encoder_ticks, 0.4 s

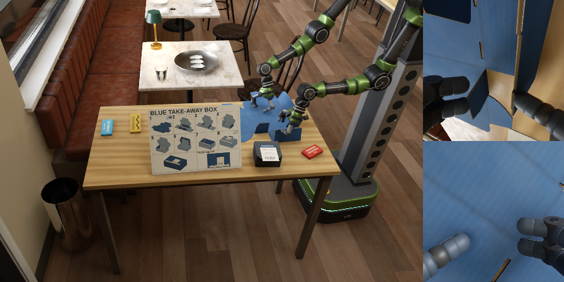R joints -7 29 36 36 -75 39, 608 -85 9, 30 7 -95, 62 -77 14, 44, tips 0 -31 129, 12 30 130, -12 30 131. L joints -3 7 80 -18 -68 -82, 584 170 80, 30 -42 -86, 18 91 -38, 41, tips 0 28 130, 12 -30 130, -12 -30 130. Torso joints 779. Base. Camera 1265 1472 1173, -18 -74 -65, -98 21 3
1964,2379,2454,2456,1197,2489,44,0,-31,129,12,30,130,-12,30,131,2014,2132,2955,1848,1275,1109,41,0,28,130,12,-30,130,-12,-30,130,779,0,0,2048

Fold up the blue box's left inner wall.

1956,2378,2426,2446,1228,2482,61,0,-48,135,12,30,131,-12,30,131,2017,2139,2937,1864,1287,1106,40,0,27,129,12,-29,130,-12,-28,130,777,0,0,2048
